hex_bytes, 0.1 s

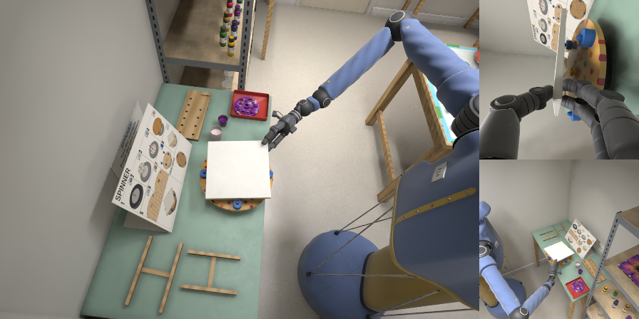R 170 986 682, -70 10 -71, 6 100 8, 8, tips 0 -18 175, 15 13 175, -15 12 175. Base. Camera 1114, 5 85 52, 100 -6 0

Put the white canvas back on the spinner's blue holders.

80380D8147FD7FF809FFA800800800800800800800800800800800800
